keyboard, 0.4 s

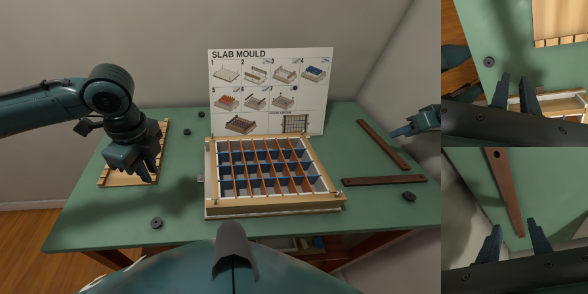R 585 400 448, -4 88 47, -100 0 -8, 41. L -164 349 255, 0 100 0, 30 0 95, 17. Base. Head 3 46. Camera 478, 0 72 70, 100 0 0

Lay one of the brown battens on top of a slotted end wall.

R> a1 f51
